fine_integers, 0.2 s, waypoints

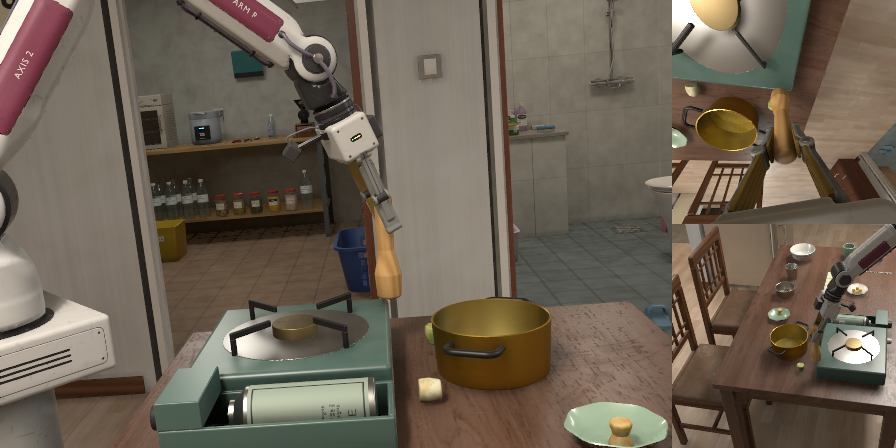R 563 -253 950, 33 -16 -93, 42 91 0, 26. Camera -267 -1087 1174, 64 74 -19, 74 -67 -9
56347,-25348,94977,6000,27087,-1173,2591

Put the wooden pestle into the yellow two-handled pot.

56348,-25346,96977,5943,27073,-1079,44
